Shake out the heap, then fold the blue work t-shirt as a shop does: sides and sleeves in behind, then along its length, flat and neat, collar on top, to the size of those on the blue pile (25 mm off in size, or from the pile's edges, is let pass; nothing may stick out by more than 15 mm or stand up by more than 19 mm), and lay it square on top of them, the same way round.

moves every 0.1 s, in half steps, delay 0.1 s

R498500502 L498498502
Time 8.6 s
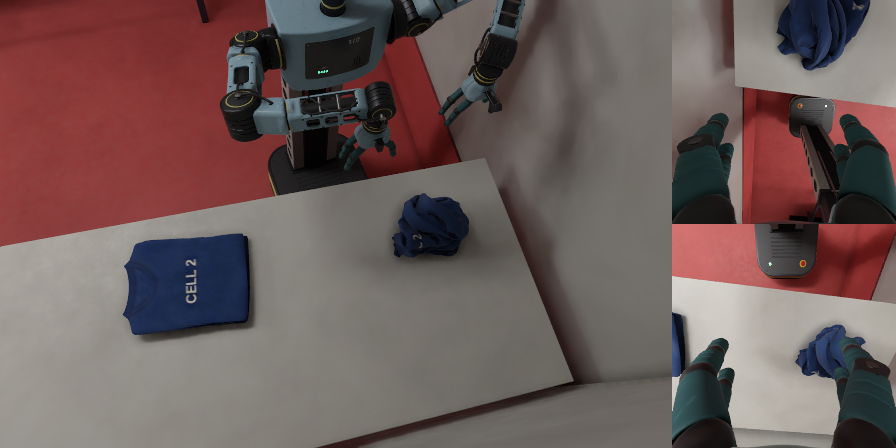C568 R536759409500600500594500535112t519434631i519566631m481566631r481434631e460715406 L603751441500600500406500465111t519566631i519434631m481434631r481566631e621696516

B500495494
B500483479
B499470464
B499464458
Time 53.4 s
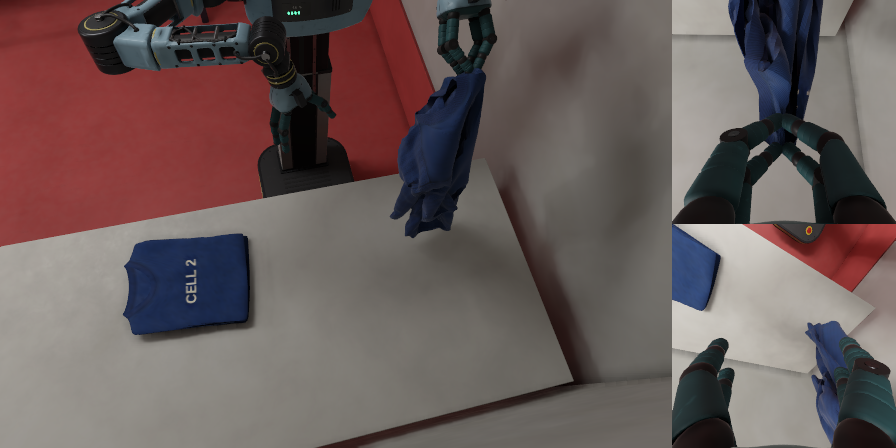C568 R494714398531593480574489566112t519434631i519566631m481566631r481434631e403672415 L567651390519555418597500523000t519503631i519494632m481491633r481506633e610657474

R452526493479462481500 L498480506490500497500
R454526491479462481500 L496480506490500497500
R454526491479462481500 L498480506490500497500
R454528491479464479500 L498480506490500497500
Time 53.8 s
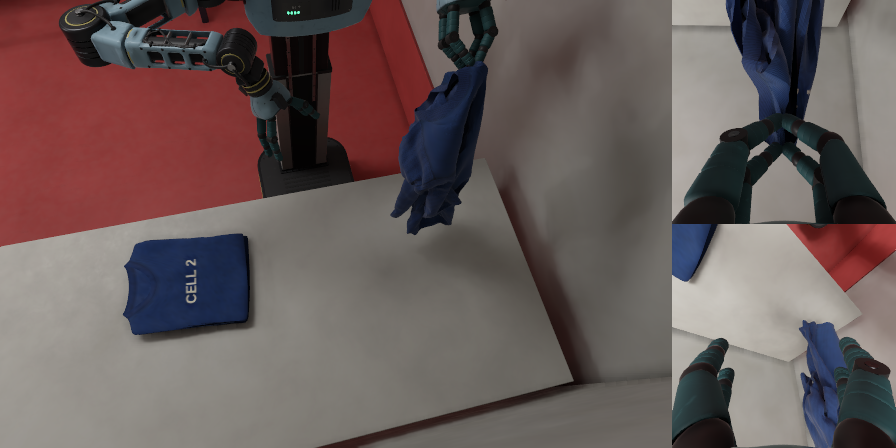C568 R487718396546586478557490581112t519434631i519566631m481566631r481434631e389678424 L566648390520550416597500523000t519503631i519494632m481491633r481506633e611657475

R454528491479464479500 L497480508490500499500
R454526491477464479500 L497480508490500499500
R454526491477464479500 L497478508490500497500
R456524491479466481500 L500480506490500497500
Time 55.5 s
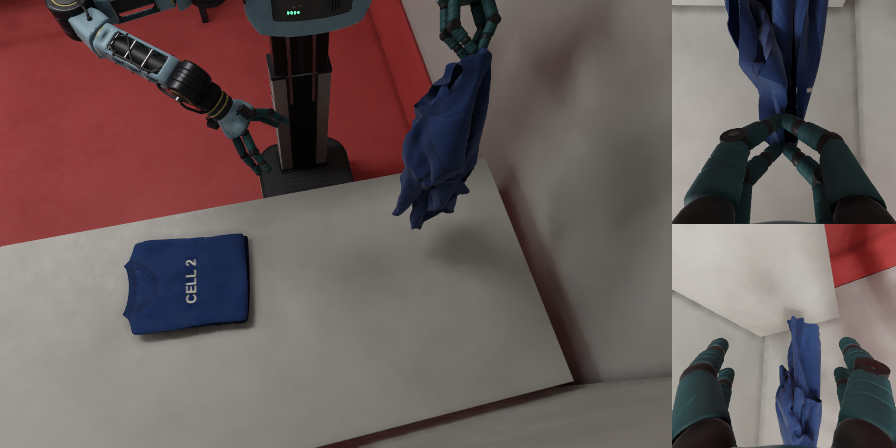C568 R475725393569571482526499597112t519434631i519566631m481566631r481434631e374684446 L566642391520542412597500523000t519503631i519494632m481491633r481506633e611656476

L500480504
L502390504e467450486
L504286504e424400471
L501320508
L495488510
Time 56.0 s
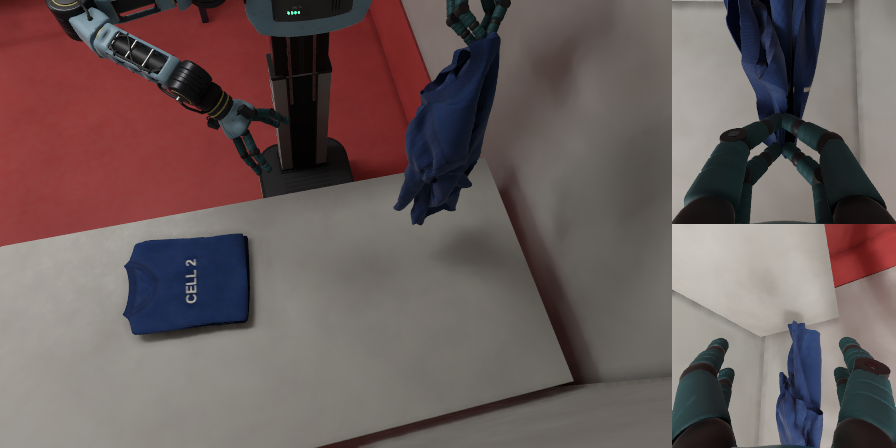C568 R476725393568571482526500597112t519434631i519566631m481566631r481434631e374684446 L567629391521543412597500523000t519503631i519494632m481491633r481506633e607650474

L495636508
L504572504e529534512
L510408505e463454490
L504372506
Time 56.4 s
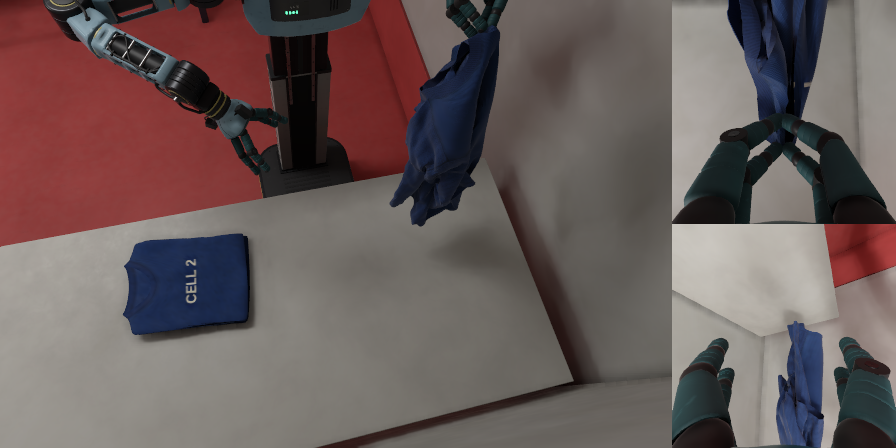C568 R475725393569570482526499597112t519434631i519566631m481566631r481434631e374684446 L566632391521542412597500523000t519503631i519494632m481491633r481506633e608652474

L494504508
L488640507
L498570504e529536512
L506408504e461454489
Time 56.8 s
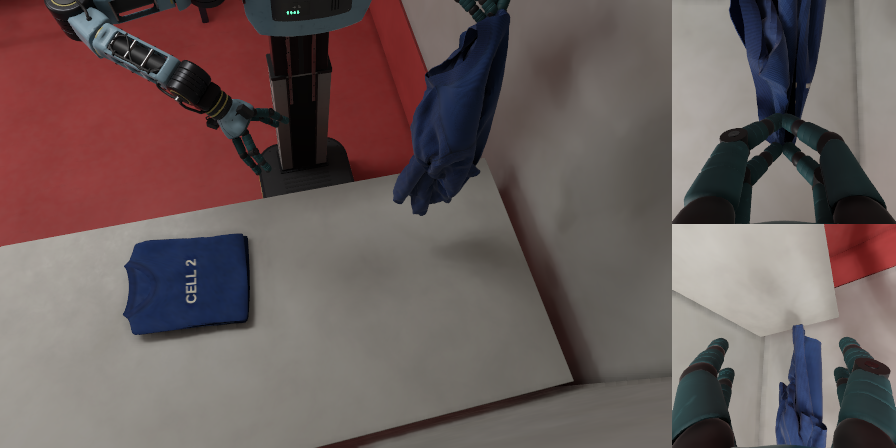C568 R475725393569570482526499597112t519434631i519566631m481566631r481434631e374684446 L566627391521542412597500523000t519503631i519494632m481491633r481506633e606650473

L506372506
L495506508
L492640507
L498570506e529536510
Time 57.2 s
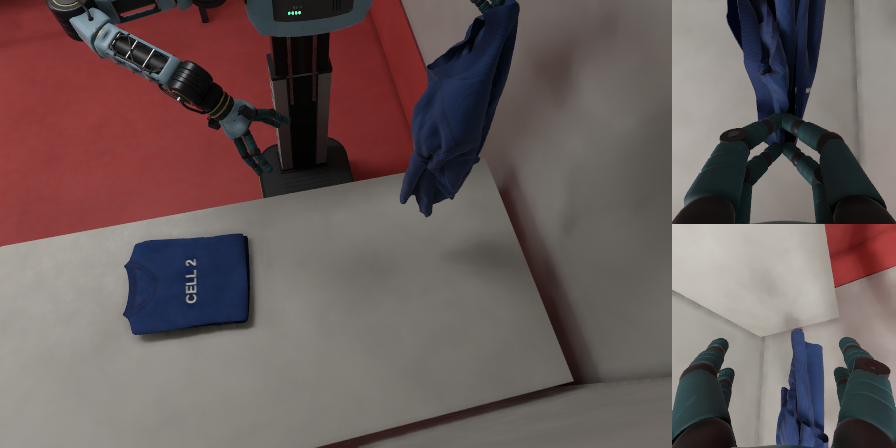C568 R476725393569571482526499597112t519434631i519566631m481566631r481434631e374684446 L567620391520542412597500523000t519503631i519494632m481491633r481506633e603646473

L506408504e461454487
L504372506
L495506508
L492656507e556574526
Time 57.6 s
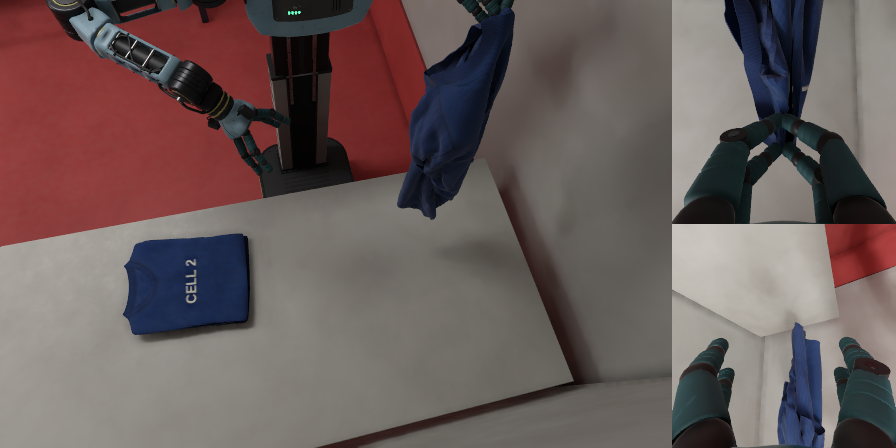C568 R476725393568571482526500597112t519434631i519566631m481566631r481434631e374684446 L567620391520542412597501523000t519503631i519494632m481491633r481506633e603646473

L498678506e562582530
L504622506
L506556506
hold
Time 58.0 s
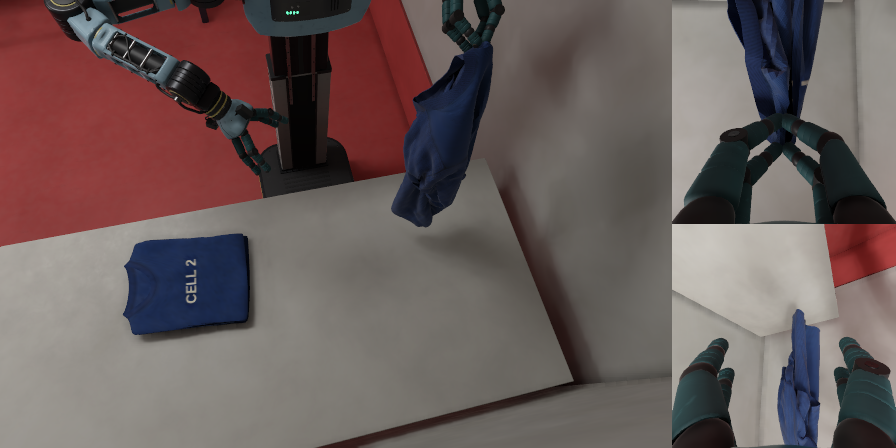C568 R475725393569571482526499597112t519434631i519566631m481566631r481434631e374684446 L566640391521541411597500523000t519503631i519494632m481491633r481506633e610655476

hold
hold
hold
hold
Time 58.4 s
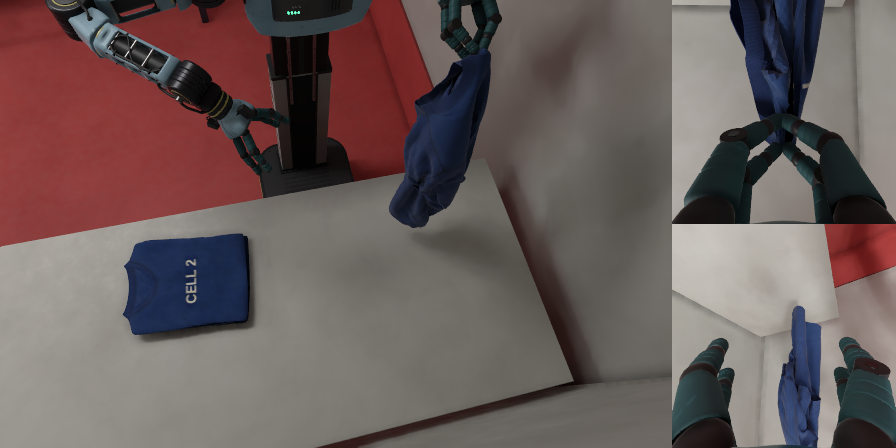C568 R475725393569571482526499597112t519434631i519566631m481566631r481434631e374684446 L566643392520542412597500523000t519503631i519494632m481491633r481506633e611657477

hold
hold
L502498504
L502498506
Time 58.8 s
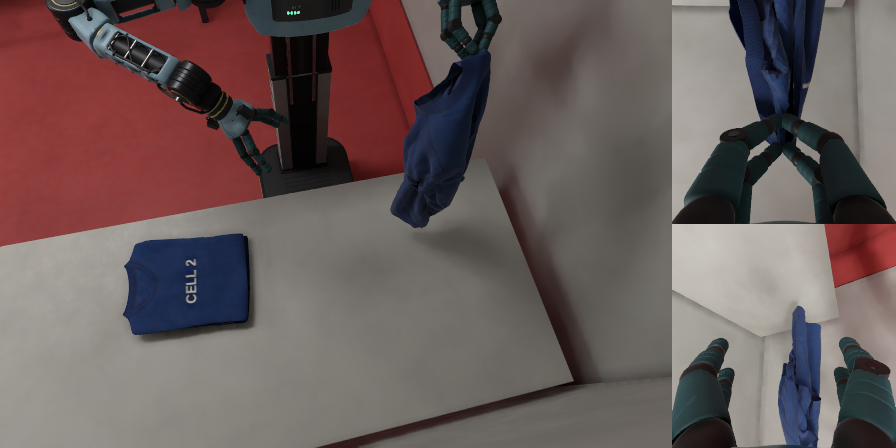C568 R476725393569571482526499597112t519434631i519566631m481566631r481434631e374684446 L566643391520542412597500523000t519503631i519494632m481491633r481506633e611656477

hold
L502498504
hold
hold
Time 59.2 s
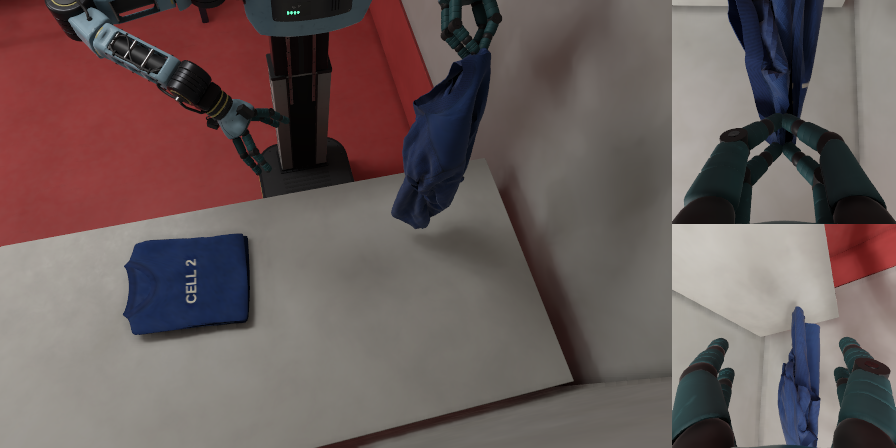C568 R475725393569571482526499597112t519434631i519566631m481566631r481434631e374684446 L567643392520542412597500523000t519503631i519494632m481491633r481506633e611657477

hold
hold
hold
hold
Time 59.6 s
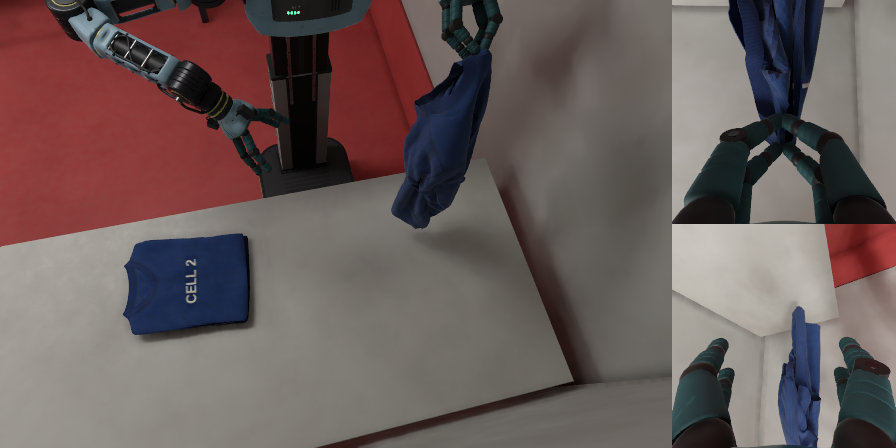C568 R475725393569571482526499597112t519434631i519566631m481566631r481434631e374684446 L567643392520542412597500523000t519503631i519494632m481491633r481506633e611657477

hold
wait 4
R504504500498498500500 L506510504500510500500
R508508497 L510524505502520498500
R512512495498496498500 L516536505504530498500
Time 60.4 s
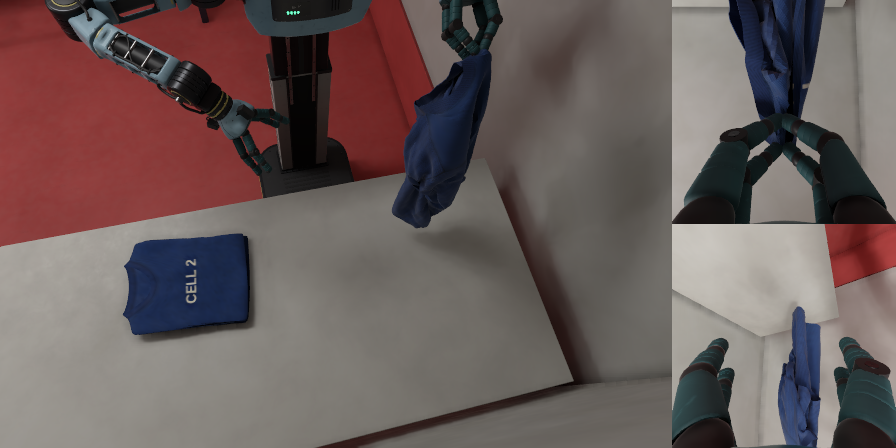C568 R476725393569570482525500597112t519434631i519566631m481566631r481434631e374684446 L567643392518542411598500520000t519503631i519494632m481491633r481506633e612657477

R514514495 L520540505506534498500
R516514495500496498500 L520540503506534498500
R514514495 L518540503506534498500
R512514493498498496500 L516540503504534498500
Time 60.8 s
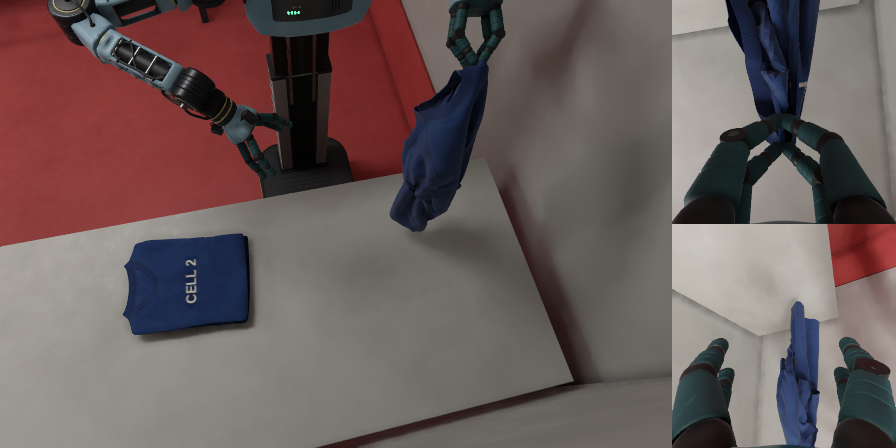C568 R478727391570570483523500597112t519434631i519566631m481566631r481434631e375685443 L569650392503545411600499503000t519503631i519494632m481491633r481506633e616664483

R512514495498496496500 L516540503504536498500
R512514495 L516540505504536498500
R514512495498496498500 L518540505506534498500
R514514493 L518540503506534498500
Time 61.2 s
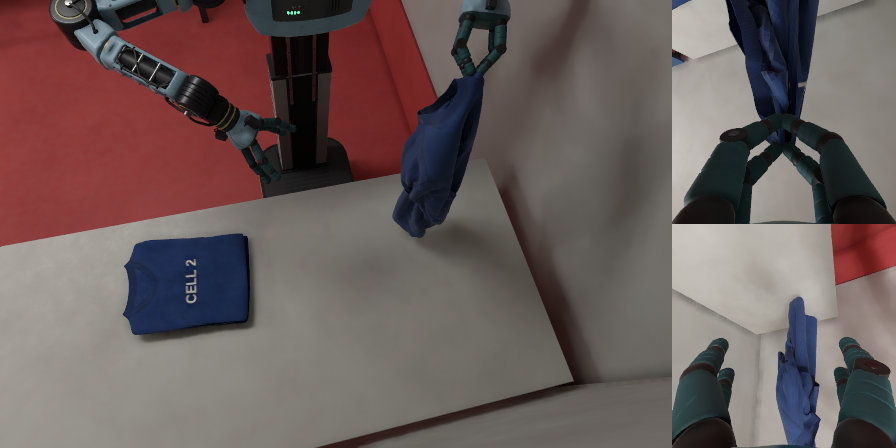C568 R480730390571568484522500598112t519434631i519566631m481566631r481434631e377686441 L572657392487548413599498484000t519503631i519494632m481491633r481506633e619670490

R514514495498496498500 L518540501506534498500
R512514493 L516540501504534498500
R512514493500498496500 L516540501504534498500
R512514495500498496500e511502483 L516540503506534498500
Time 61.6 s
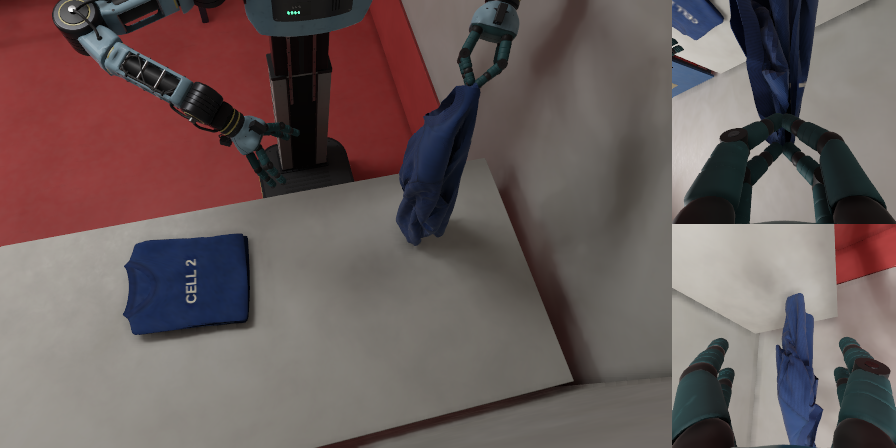C568 R483732389572568485520500598112t519434631i519566631m481566631r481434631e378687438 L574664392472551419594498466000t519503631i519494632m481491633r481506633e620674494

R512514495498496496500e511500483 L516540503506536498500
R512514495 L516540503506536498500
R512514493498496498500 L516542501504534498500
R512514493 L516542501504534498500
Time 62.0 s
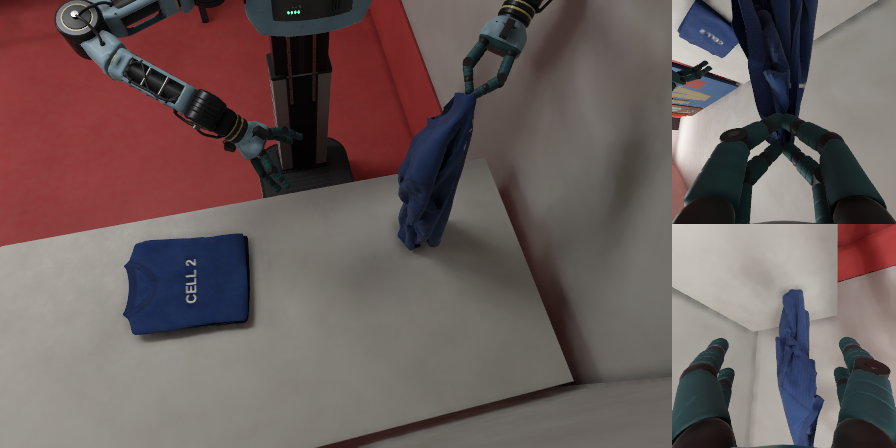C568 R485735387574566486518500598112t519434631i519566631m481566631r481434631e380687436 L576670392457554427586498448000t519503631i519494632m481491633r481505633e621676496

R512514493500496496500 L514542501506534498500
R512514495 L514542501506534498500
R512512495 L514538501506534498500
R508508497498498498500 L510526503504524498500
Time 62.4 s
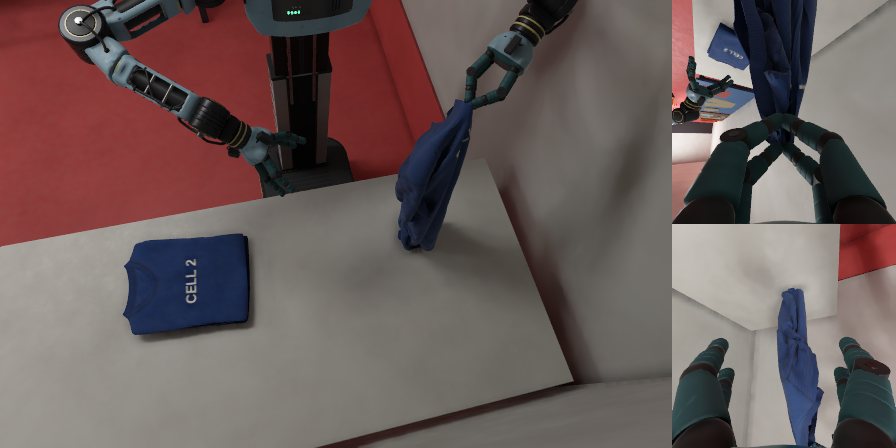C568 R487737386575565488516500599112t519434631i519566631m481566631r481434631e381688433 L579677392445556438574500433000t519503631i519494632m481491633r481505633e621678495

L504514502
hold
hold
hold
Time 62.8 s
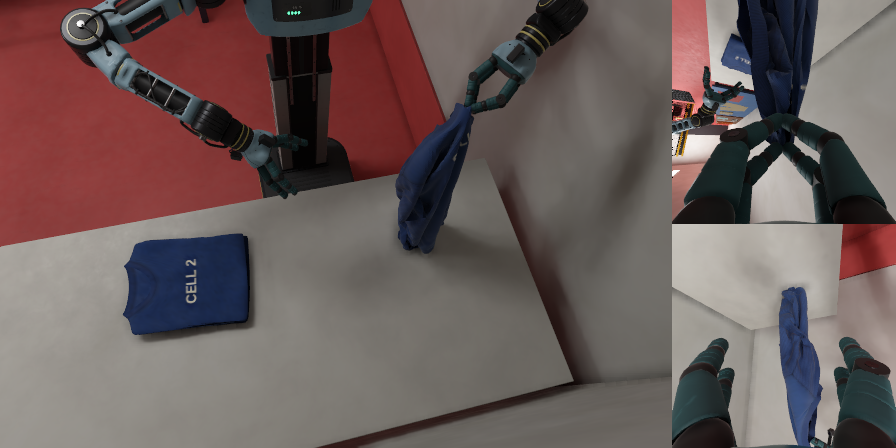C568 R488738385576564488515500599112t519434631i519566631m481566631r481434631e382689432 L580680391440557444569500427000t519503631i519494632m481491633r481505633e621679493

hold
hold
hold
L498500502
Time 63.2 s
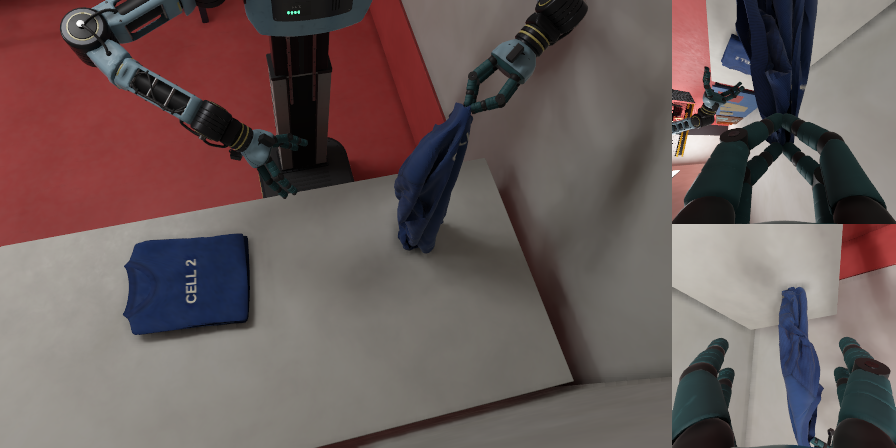C568 R488738385576564488515500599112t519434631i519566631m481566631r481434631e382689432 L580680392441557444569500427000t519503631i519494632m481491633r481505633e621679493

R498498504 L496500502
hold
hold
hold
hold
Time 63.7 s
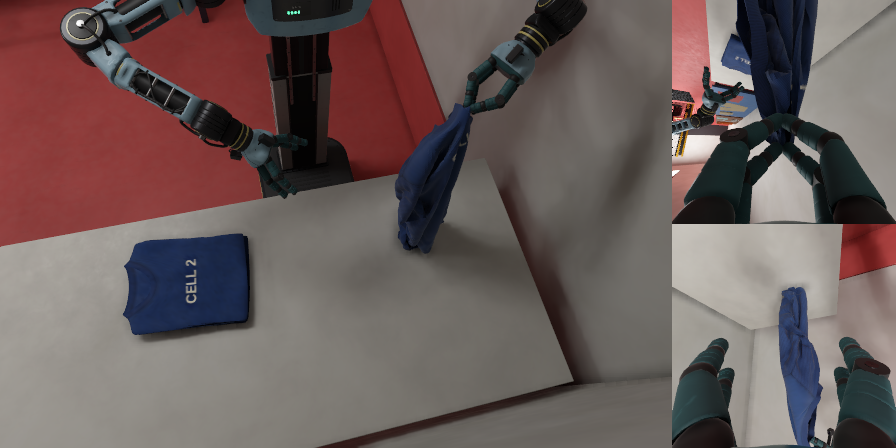C568 R488738386576564488515500599112t519434631i519566631m481566631r481434631e382689432 L579680391441557444569500427000t519503631i519494632m481491633r481505633e621679493

hold
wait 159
R522486497496492498500t500508500i500492500m500492500r500508500
R547474491492484494500t500512500i500488500m500488500r500512500
R567466484491478491500t500511500i500489500m500489500r500511500
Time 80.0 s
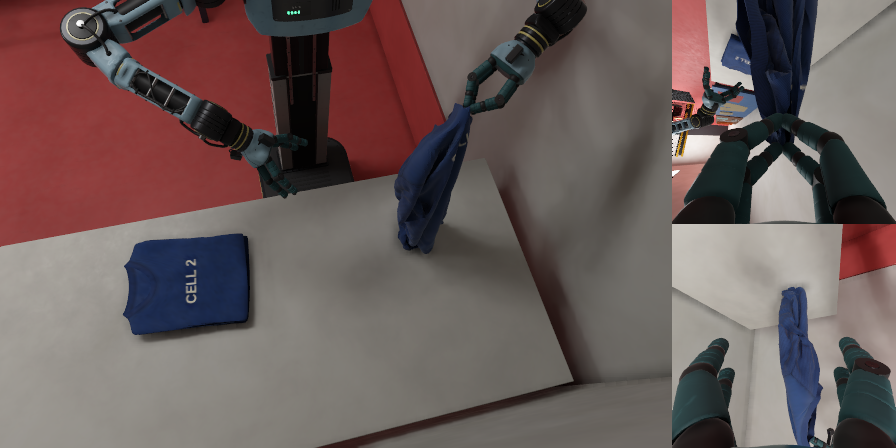C568 R488737385576564488514501599112t519436631i519564631m481564631r481436631e383689432 L579680391441557444569500427000t519503631i519494632m481491633r481505633e621679493

R575462481489478489500t500511499i500489499m500489499r500511499 L500498502
R579460481489476489500t500502500i500497500m500497500r500503500
R579460483487476489500t500511501i500483501m500483501r500518501
R577458483487476489500t500503500i500496500m500496500r500504500e563506448
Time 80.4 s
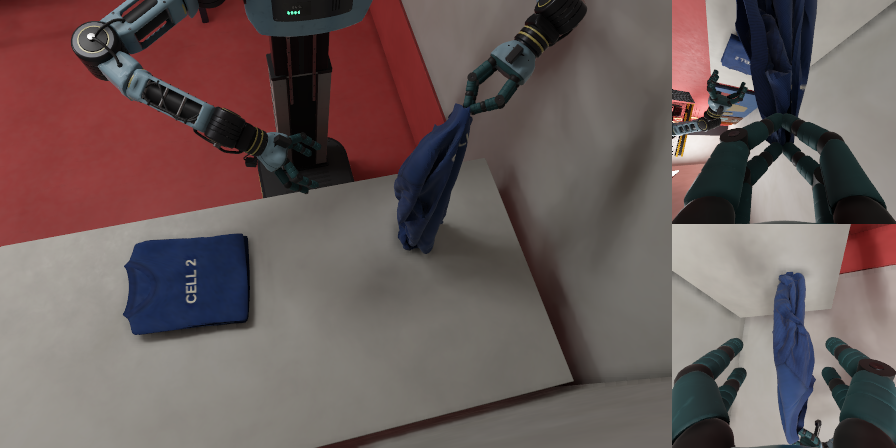C568 R500732382580560495502506600085t519450631i519551631m481551631r481449631e390690424 L579680391441558444569500427000t519503631i519494632m481491633r481505633e621679493

R577458483487476487500t500514500i500481500m500481500r500519500e563504452
R575458481487476487500t500498499i500503499m500503499r500496499
R577460481489476487500
R577466483489478489500
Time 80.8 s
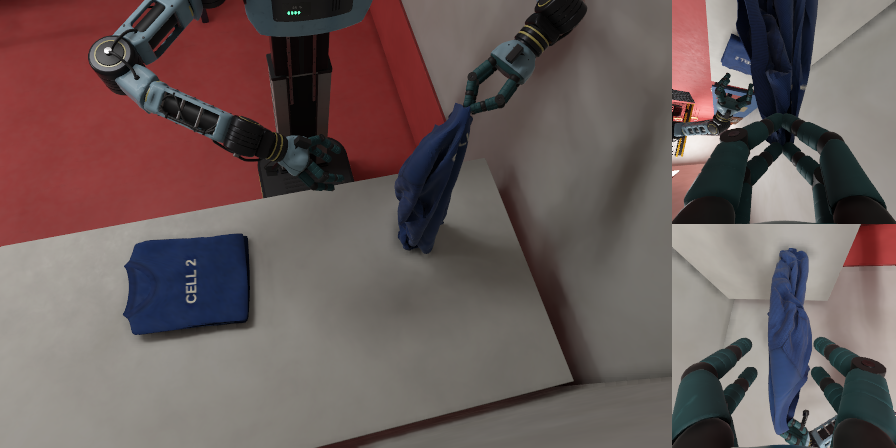C568 R512726379583555502489513599063t519459632i519538632m481538632r481462632e400691416 L579680391441558444569500428000t519503631i519494632m481491633r481505633e621679493

R577474487489478489500
R575488493
R572504499494492496500
R570520504e563510480
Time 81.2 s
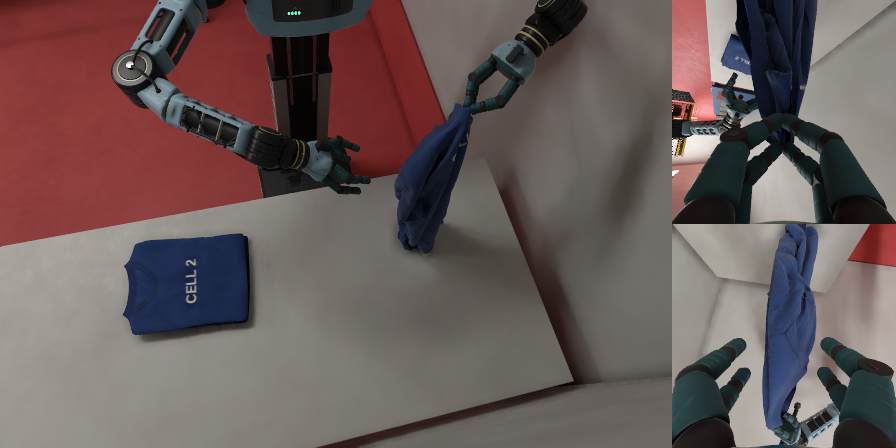C568 R525721377585551510478519596077t519453631i519546631m481546631r481453631e411694410 L579680391441558444569500427000t519503631i519494632m481491633r481505633e621679493

R570530508498500498500e561512484
R569538510e563514486
R565538510
R548530509
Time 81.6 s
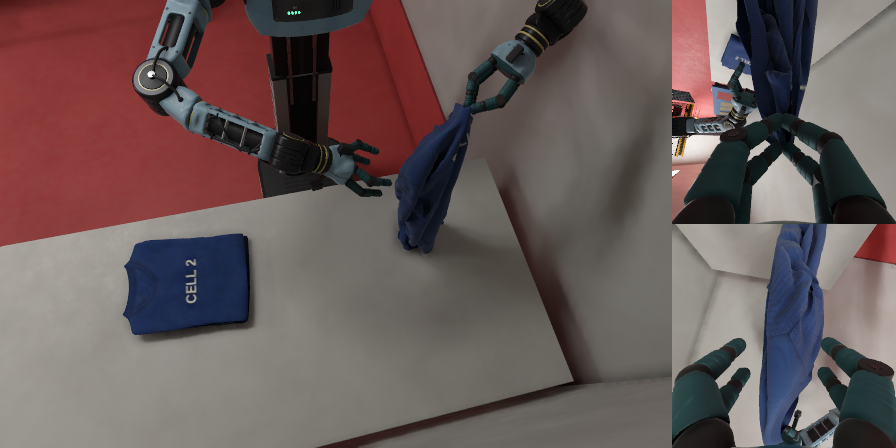C568 R537725377586550511476520595078t519453631i519546631m481546631r481453631e421695407 L580680391441557444569500427000t519503631i519494632m481491633r481505633e621679493

hold
hold
hold
hold
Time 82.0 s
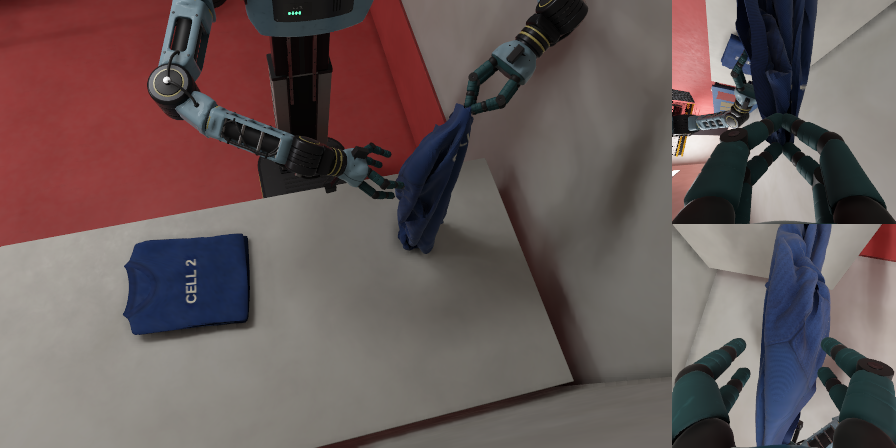C568 R543729378586550510477520595078t519453631i519546631m481546631r481453631e427697406 L580680391441557444569500427000t519503631i519494632m481491633r481505633e621679493

hold
hold
hold
hold
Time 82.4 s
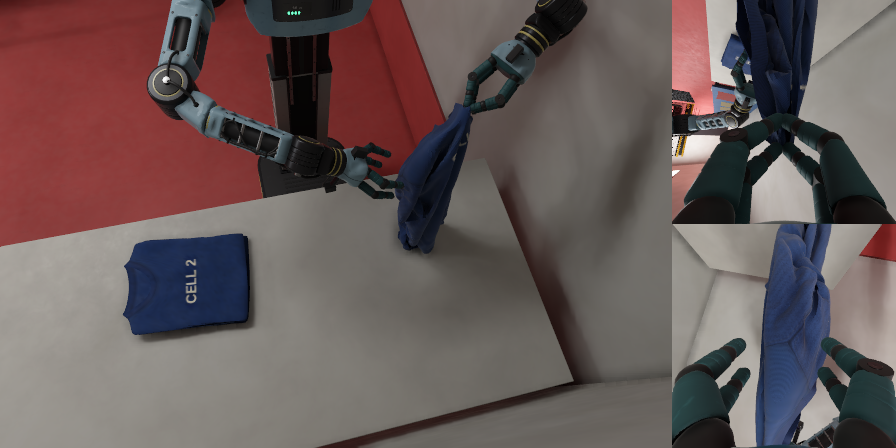C568 R543729378586550510477520595078t519453631i519546631m481546631r481453631e427697406 L579680391441557444569500427000t519503631i519494632m481491633r481505633e621679493

hold
hold
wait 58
R512508505t500501500m500499500
R528518508t500506500i500492500m500492500r500508500
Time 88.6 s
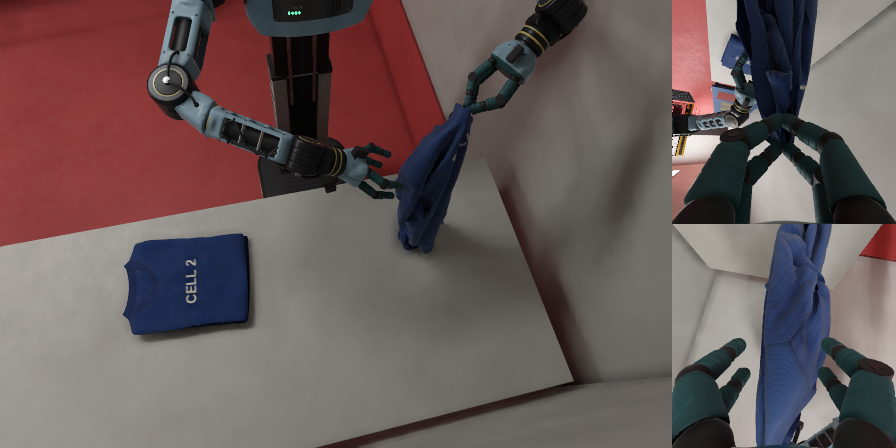C568 R543729378586550510477520595078t519453631i519546631m481546631r481453631e427697406 L580680391441557444569500427000t519503631i519494632m481491633r481505633e621679493

R541526511t500503500i500498500m500498500r500503500
R547530511t500508500i500489500m500489500r500511500
R549532513t500499500i500501500m500502500r500499500
R547532513
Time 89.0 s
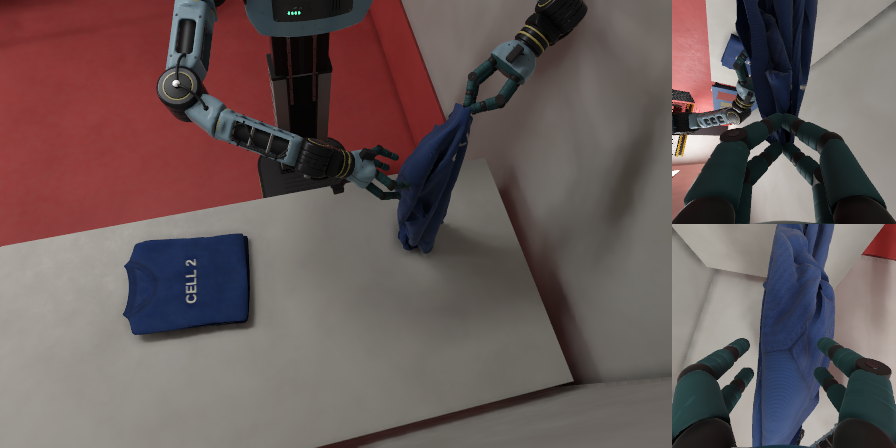C568 R549732379586550510477520595068t519458631i519542631m481542631r481458631e432699406 L580680391441557444569500427000t519503631i519494632m481491633r481505633e621679493

R547530513m500505500e552510503
R543528511
R532520508
Ri500501500
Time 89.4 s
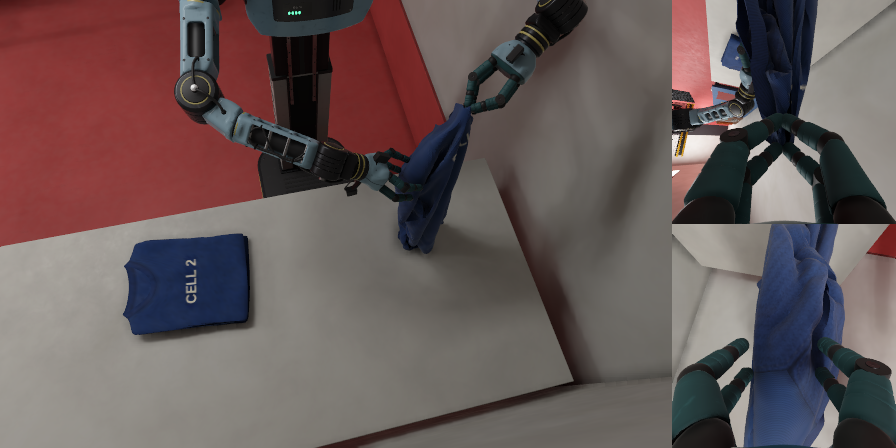C568 R557738380586550511477520595071t519456631i519543631m481544631r481457631e440701407 L580680391441557444569500427000t519503631i519494632m481491633r481505633e621679493

R506504504
hold
hold
hold
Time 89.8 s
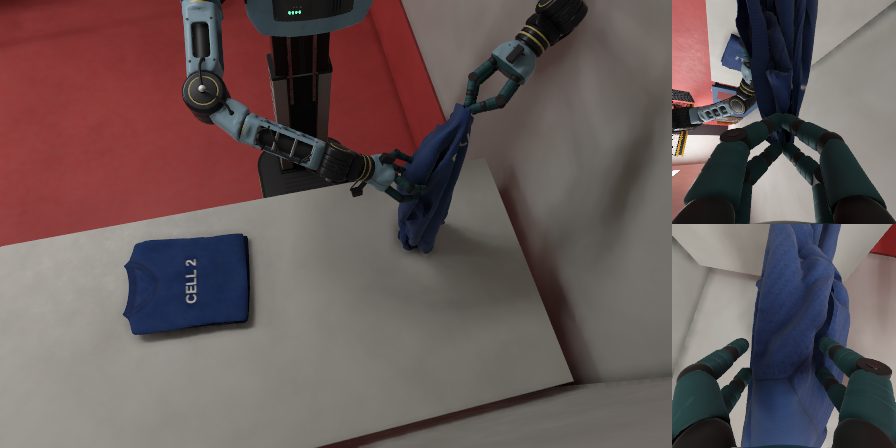C568 R559739381586550510477520595072t519456631i519544631m481544631r481456631e442702407 L580680391441557444569500427000t519503631i519494632m481491633r481505633e621679493

hold
hold
R496496504
hold
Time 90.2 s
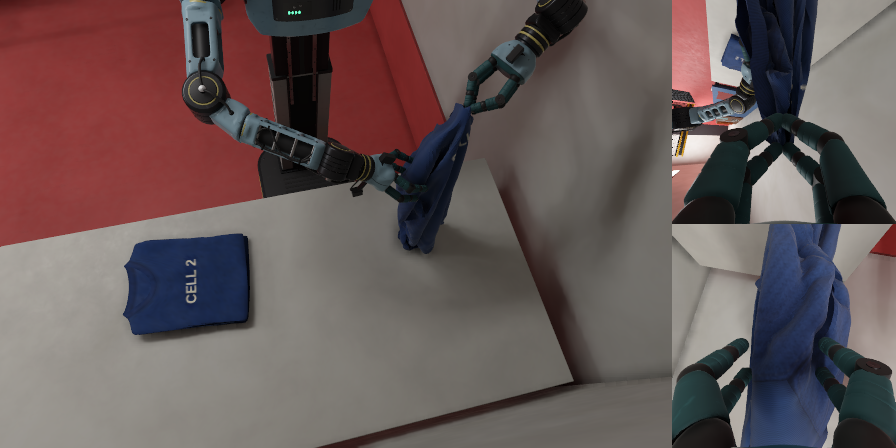C568 R560739381586550510477520595072t519456631i519544631m481544631r481456631e442702407 L580680391441557444569500427000t519503631i519494632m481491633r481505633e621679493

hold
hold
hold
R496498502
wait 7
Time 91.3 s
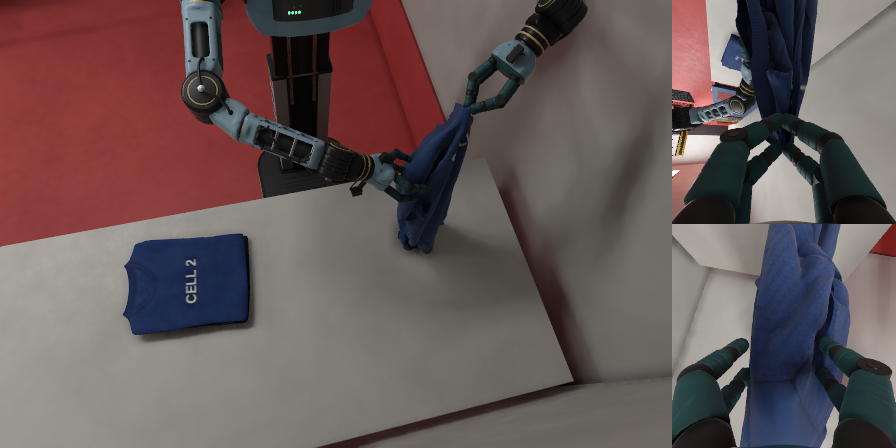C568 R559739381586550510477520595072t519456631i519544631m481544631r481456631e442702407 L580680391441557444569500427000t519503631i519494632m481491633r481505633e621679493

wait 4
Rt500505500i500495500m500496500r500505500
hold
Rt500505500m500496500
Rt500505500i500495500m500496500r500505500
Rt500505500i500495500m500495500r500505500
